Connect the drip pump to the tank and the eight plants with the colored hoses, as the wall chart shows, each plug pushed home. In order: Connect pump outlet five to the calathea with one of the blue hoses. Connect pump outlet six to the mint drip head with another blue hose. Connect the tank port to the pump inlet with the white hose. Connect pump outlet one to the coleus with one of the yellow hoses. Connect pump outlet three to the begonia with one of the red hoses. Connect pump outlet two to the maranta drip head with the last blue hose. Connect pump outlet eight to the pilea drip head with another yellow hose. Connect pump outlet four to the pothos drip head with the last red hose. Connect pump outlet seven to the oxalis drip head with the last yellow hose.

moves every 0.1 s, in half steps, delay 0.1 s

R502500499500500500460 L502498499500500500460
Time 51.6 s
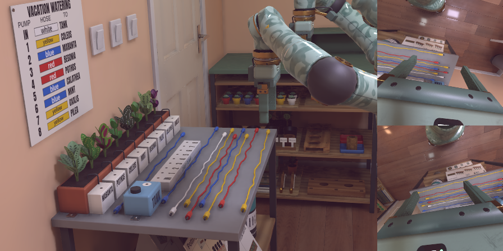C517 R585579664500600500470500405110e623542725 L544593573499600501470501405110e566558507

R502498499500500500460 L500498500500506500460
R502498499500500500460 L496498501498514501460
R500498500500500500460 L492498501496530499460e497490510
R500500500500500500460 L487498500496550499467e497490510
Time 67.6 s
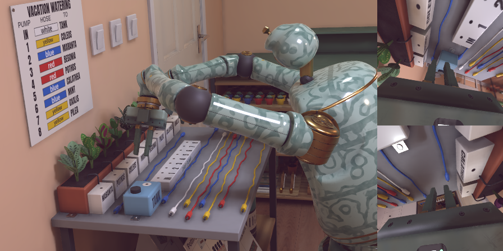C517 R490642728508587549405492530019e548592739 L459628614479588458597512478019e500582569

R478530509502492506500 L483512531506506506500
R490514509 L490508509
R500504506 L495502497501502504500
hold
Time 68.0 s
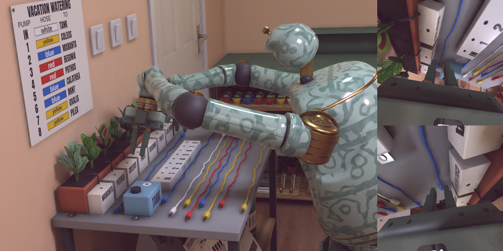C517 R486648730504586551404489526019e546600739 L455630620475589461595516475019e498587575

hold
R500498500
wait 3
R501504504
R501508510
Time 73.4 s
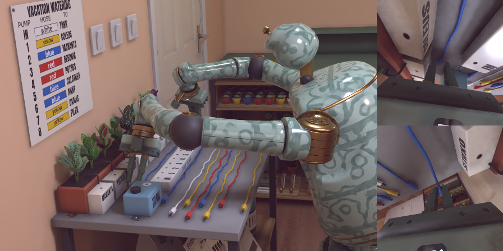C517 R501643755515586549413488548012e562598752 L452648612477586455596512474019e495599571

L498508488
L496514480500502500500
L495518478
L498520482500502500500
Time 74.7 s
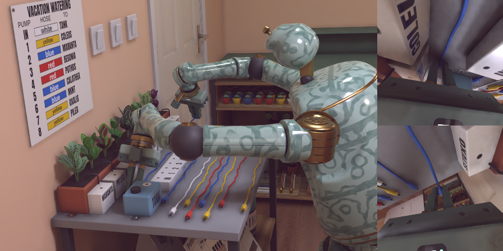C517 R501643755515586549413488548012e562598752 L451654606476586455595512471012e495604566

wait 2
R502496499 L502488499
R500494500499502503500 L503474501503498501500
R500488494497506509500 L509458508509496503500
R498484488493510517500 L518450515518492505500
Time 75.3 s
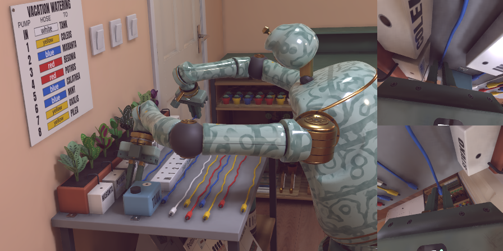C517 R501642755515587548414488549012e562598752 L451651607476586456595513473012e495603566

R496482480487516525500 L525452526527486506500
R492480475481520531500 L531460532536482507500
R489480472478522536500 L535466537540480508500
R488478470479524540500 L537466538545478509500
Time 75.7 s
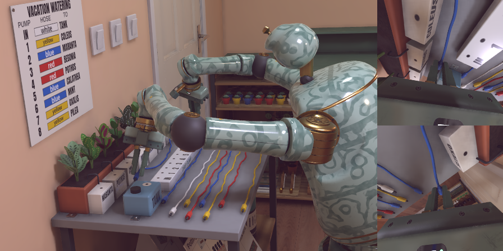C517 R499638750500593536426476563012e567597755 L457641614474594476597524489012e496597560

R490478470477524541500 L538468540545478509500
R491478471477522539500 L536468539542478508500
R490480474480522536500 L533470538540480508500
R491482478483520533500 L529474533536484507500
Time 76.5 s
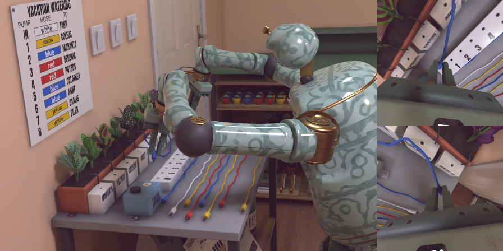C517 R495632742468593519456468584012e577600760 L468632625467594512593530523012e499597550

hold
hold
hold
hold
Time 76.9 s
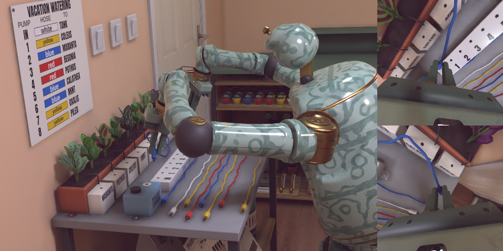C517 R495632742468593519456468584012e577600760 L468632625467594512593530523012e499597550

R502496499 L502496499
R504486499e501494497 L504486499e506490498
R504468499501500502500e503486495 L504468499501500502500e511478501
R506450498e501478491 L504450499e514468504
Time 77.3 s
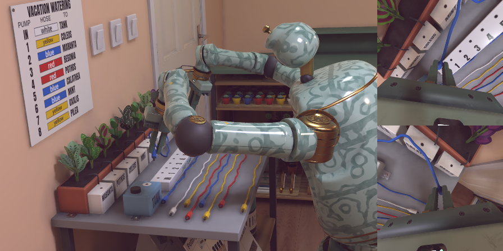C517 R496629742468593519456468584012e577599760 L468628625466593512593530523012e500594550

R504442499501500502500e498472488 L504444499e514464506
R500446500e498468488 L502446499e516462505
R500454500e500466487 L502454499e516464503
R502460499e503468489 L502460499501500502500e514468504
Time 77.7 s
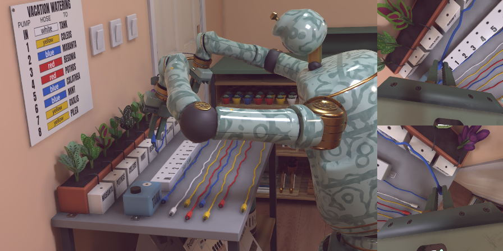C517 R496619742467593519457468584012e577594758 L468619625466593512592531523012e502588551

R500458500e503468489 L500460500e514468504
R500458500e500468487 L500460500e514468506
R499460498e500468487 L500460500e514468506
R500464500e500472487 L500464500e513472506
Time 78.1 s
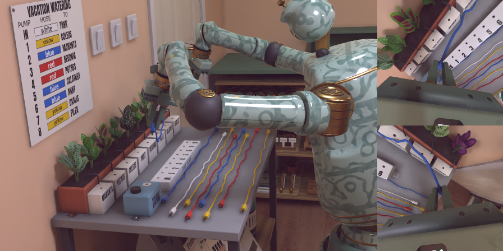C517 R496609742467593519457468584012e578585755 L468609625466593512592531523012e506580552

R498476501e500478487 L498476501499500498500e513478506
R498492501e499492490 L498492501e506492506
R500500500500500500500
hold
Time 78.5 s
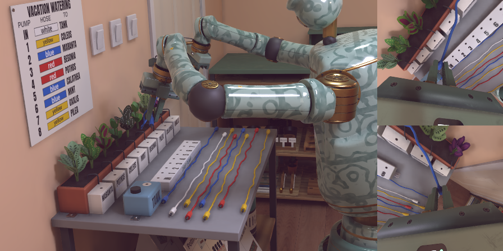C517 R496607742467593519457468584012e578583753 L468607625467594512593530523012e507577554

hold
hold
R502496499500500500500
hold
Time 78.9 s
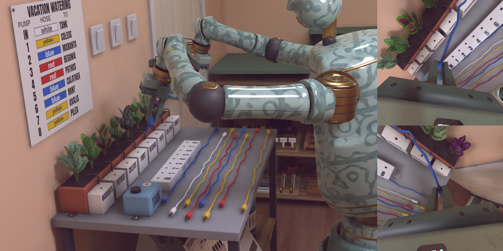C517 R496607742468593519456468584012e577583753 L468607625467594512593530523012e507577554

hold
hold
hold
hold
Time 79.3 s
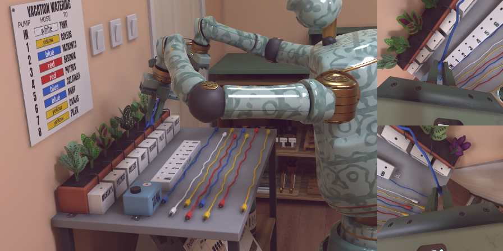C517 R495607742468593519456468584012e577583753 L468607625467593512593530523012e507577554

R501498497 L503498501502500499500
R501500491497504505500 L511500507506498500500
R501502483494508513500 L524504515513494502500
R500506473488514523500 L542506533525488507500
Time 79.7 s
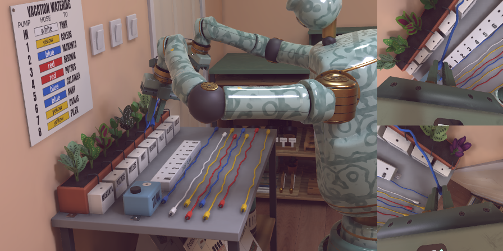C517 R495608740465592518460468586012e578584754 L470607627466593515592530526012e507578553

R499508463483518531500 L559508546536482507500
R496510453479522538500 L572512555543478509500
R494510449476526543500 L578512559547478510500
R496512449477526545500 L580512560549478509500
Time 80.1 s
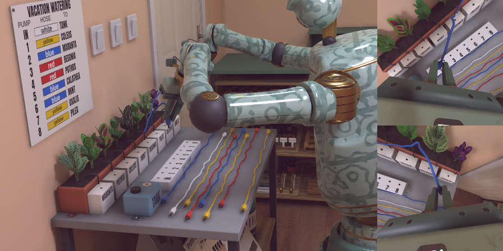C517 R494610733448584513479472594012e583588756 L481609636457584532586527544012e508582550

R498510448476526543500 L578512559549478509500
R496512453475524541500 L571516557547478510500
R493518458479522538500 L561524552545478509500
R489530472483520533500 L541542542538482507500
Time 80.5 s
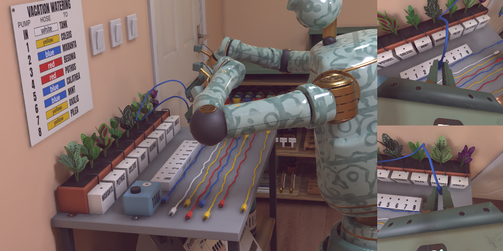C517 R493613722425564513506488599012e590597757 L498614650443564552574512567012e507594555

R486538483486516528500 L519560532529486505500
R483546493488510523500 L501574523523490505500
R481546500493508517500 L492574515518492505500
R486536502495506510500 L490558509512494505500
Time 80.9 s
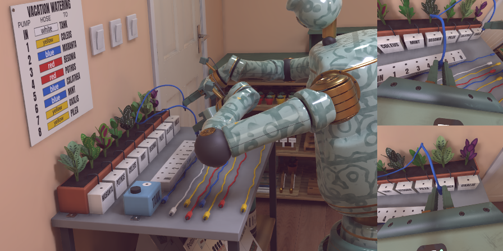C517 R490621720417554515516497599012e591603757 L499626655437553557568502573012e510606557

R492522501498504507500 L491536505507496502500
R496508501499502504500 L496518501
R501502502
L499500498501500502500
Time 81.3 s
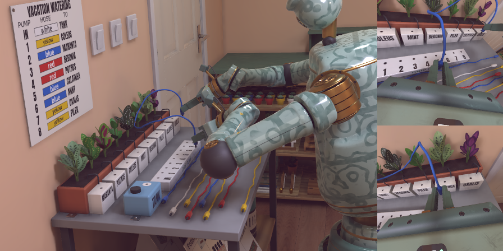C517 R488626720415550516519500598012e592608755 L498633656435550557566500575012e513614556

hold
R500498500
L502498499
hold
hold
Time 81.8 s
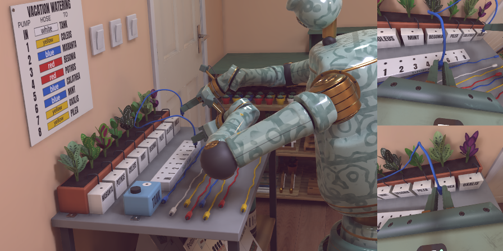C517 R488626720415550516519500598012e592608755 L498633656435550558566500575012e513614556

hold
R489502504 L490502507
R474508510 L474506517
R451516518 L455512529
R436522523 L443518537
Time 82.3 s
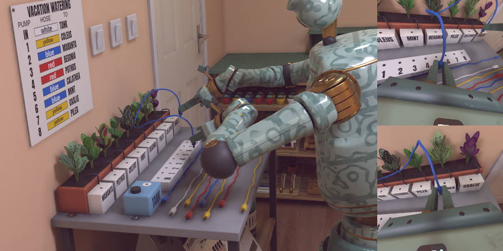C517 R484627722415550516519500598012e589609754 L494634658435550557566500575012e512613558

R438524524 L444522537
R450524520 L455522529
R470516512 L474514517
R488510502 L490510507
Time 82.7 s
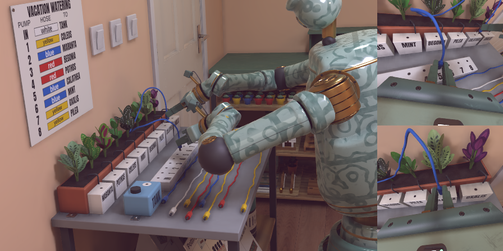C517 R472632726415550516519500598012e583611751 L483639665435550557566500575012e511613562

R498504501 L499504503
hold
hold
hold
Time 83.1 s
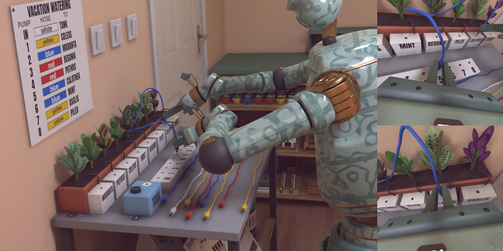C517 R471633727415550516519500598012e583611750 L483640666435550558566500575012e512613563

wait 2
R502500499 L502500499
R504502499 L501504497
R502504499 L499508498
R499508498 L498508501
R497510499 L499510503
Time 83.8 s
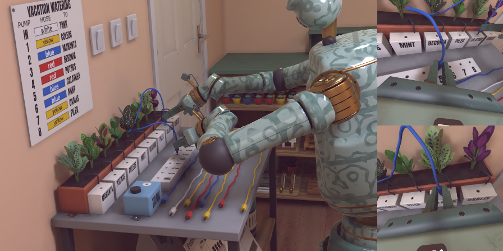C517 R471634727415550516519500598012e583612750 L482641666435550558566500575012e512614562

R500510500 L501510502
R502512499 L502514499
R502516499 L501516497
R502518499 L501518497
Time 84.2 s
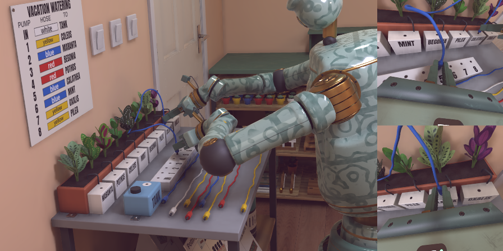C517 R471635727415549516519500598012e583613750 L482642666435549558566500575012e512615562

R502518499 L502518499
R500522500 L500522500
R500526500 L500526500
R500528500498500494500 L500528500
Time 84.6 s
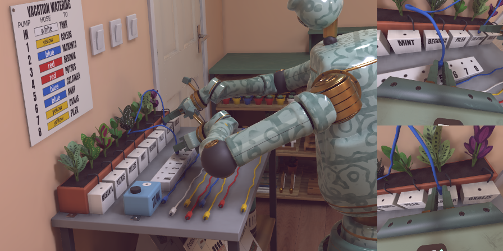C517 R471636727414548517519499598012e584613750 L483643666434547558566500575012e513616562

R499526498 L500526500
R499530498 L500532500
R499536498 L500536500
R500540500 L500538500
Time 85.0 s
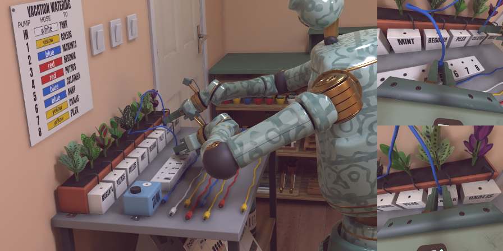C517 R471637727413547517519500598012e584614749 L483644666433546559566500575012e513617562

R494504502499500498500 L494502502499500498500
R494502502
hold
hold
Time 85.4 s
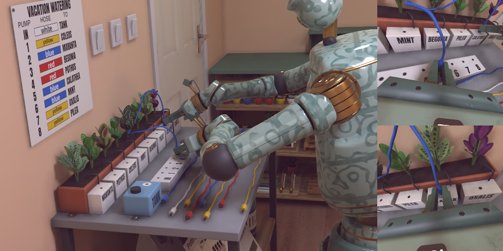C517 R471638727413547517519500598012e584614750 L483645666434547559566500575012e513618562

hold
hold
R498500501 L496498501
R498498501
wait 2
L500500500500500500500
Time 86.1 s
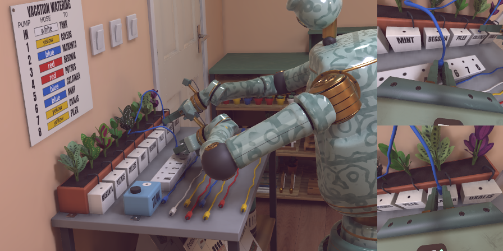C517 R471638727414548517519500598012e584614750 L483645666434547559566500575012e513617562

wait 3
R498498501501500502510 L500500500500500500510
R498498501501500502507 L500500500500500500508
hold
R500498500500500500500
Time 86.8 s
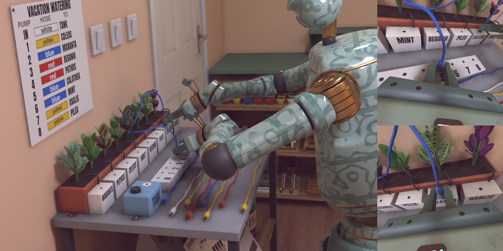C517 R471638727413547517519500598019e584614750 L482645666434547559566500575020e513617562

R504494501 L503494497
R514484498 L510482491501500502500
R532466494 L519464481
R553442489 L537440465
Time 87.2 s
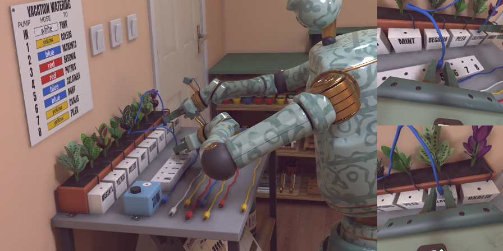C517 R472636726413547517519500598019e584614750 L484643665434547559566500575020e513617561

R567428487503498497500 L546428454497500499500
R570432488506494492500 L546432447491504499500
R561450495509488482500 L534448449482508495500
R547476502516482472500 L515472453470514493500
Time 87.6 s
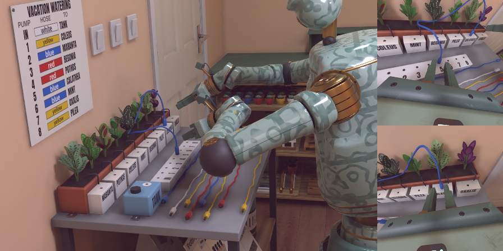C517 R487621724415551515515495599019e593604757 L493628654436551558569503573020e511609553

R534496508522478464500 L499490456463518489500
R526508510525474460500 L490502455458520486500
R526512515526472458500 L488506456456520487500
R528514514526472458500 L488506456456522487500
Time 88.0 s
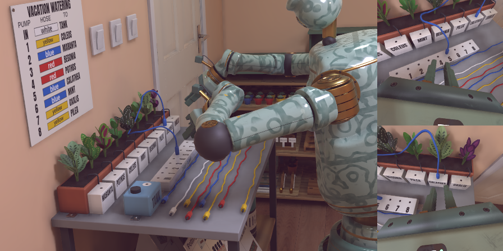C517 R493621726427568512497479598019e593599758 L492628646447568550577515562020e510599548

R528512514525472459500 L487504454456522487500
R528512514525472459500 L487504454456522487500
R526510517526472458500 L487504454456520487500
R526510517526474458500 L487504454456520487500
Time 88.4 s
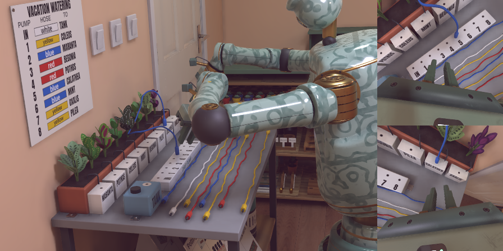C517 R498624729448584513469467589019e589594758 L490629637461586533587524542020e509589547

R527508519526474458500 L487504452456522487500
R529508518526472458500 L487502452456522487500
R529508518526472458500 L486500450456520487500
R527508519525474459500 L485500452456520487500
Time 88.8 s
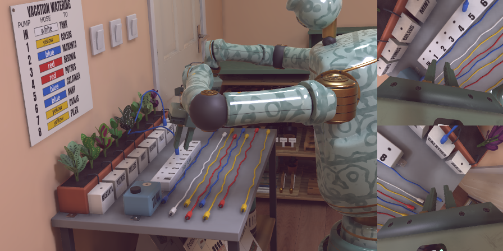C517 R505626733474594523438465571019e581589755 L486630625474596506595524517020e508580550

R527508519525474459500 L485502452456520487500
R527512519526474458500 L485508452454522487500
R526524517526474458500 L485516454457522489500
R525540513527472460500 L487532458457522489500
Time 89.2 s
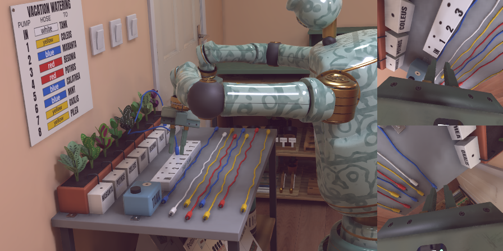C517 R509629737494593536420474554019e577587753 L483631617482597482598518498020e507576555

R525554511525472460500 L485546461457520489500
R524564509523474461500 L486556462458520488500
R522564510521478466500 L486556462463518491500
R519554515517482474500 L488550462471514495500
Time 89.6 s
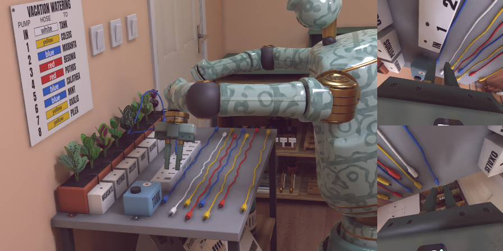C517 R515642740513583554405494532019e570591748 L480642608486587454597504478020e506580565

R516538518512488484500 L489538466482510495500
R512522517506494492500 L491522473491504499500
R508510512 L496510480
hold
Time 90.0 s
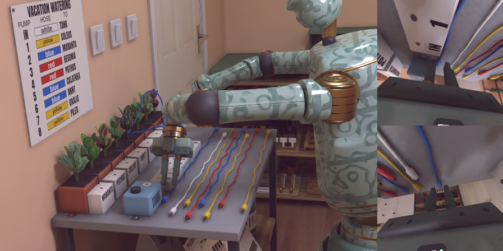C517 R517648743516579559403500526019e570594748 L478648602485583447596500473020e506584564

L501500497
hold
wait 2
R501504504502502499500
R505510509502504499500
